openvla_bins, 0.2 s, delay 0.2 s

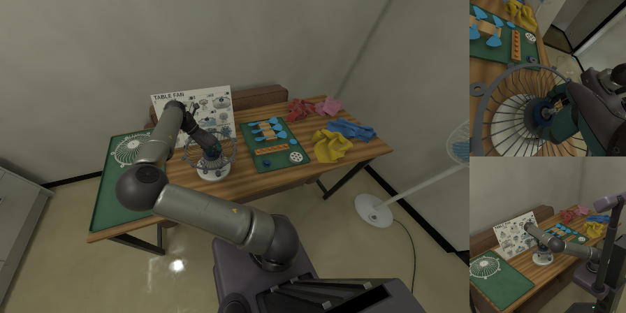R -113 -27 739, 0 61 79, 94 26 -20, 48, tips 14 15 124, 23 78 125, 6 78 125, -10 43 56, -22 42 50. Base. Camera 707, 0 -62 -79

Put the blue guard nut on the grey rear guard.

128 128 128 128 127 127 89 124 115 131 129 134 129 128 134 129 128 128 128 128 128 128 128 128 128
